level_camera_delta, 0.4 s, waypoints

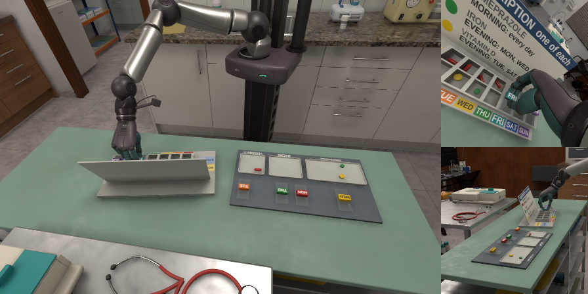R -310 561 538, 0 100 0, -2 0 -100, 14, tips 15 32 125, 24 61 126, 7 61 126, -11 42 58, -22 41 52. Base. Camera 1414, -3 69 72, 100 4 0

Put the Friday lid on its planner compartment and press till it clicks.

R500496500500500500504t500497500i500503500m500503500r500500500l500500500 B500500500
